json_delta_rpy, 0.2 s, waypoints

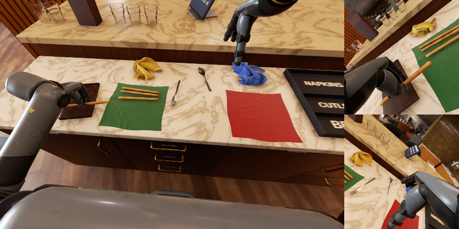R 504 -135 317, 0 0 -100, 100 0 0, 96, tips 17 -13 122, 29 106 123, 6 107 125, -18 107 121. L 468 416 65, 0 0 -100, -99 -14 -1, 8, tips 17 -34 124, 25 -59 124, 6 -58 125, -13 -55 121. Base. Head 5 56. Camera 121 6 529, 56 5 -83, 8 -100 0

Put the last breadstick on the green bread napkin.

{"right": {"position": {"x": 0.1, "y": -0.2, "z": -0.1}}, "left": {"position": {"x": 14.1, "y": -45.8, "z": 1.2}, "rotation": {"roll": 0.0, "pitch": 0.0, "yaw": -2.5}, "grip": 0.00, "thumb": {"thumb_x": 0.4, "thumb_y": -7.6, "thumb_z": -1.8}, "index": {"index_x": 0.0, "index_y": 3.0, "index_z": -0.9}, "middle": {"middle_x": 0.0, "middle_y": 2.2, "middle_z": -0.9}, "ring": {"ring_x": -0.1, "ring_y": 0.6, "ring_z": -0.6}}, "base": {"forward": -0.2, "left": 0.0, "turn_left": 0.0}}
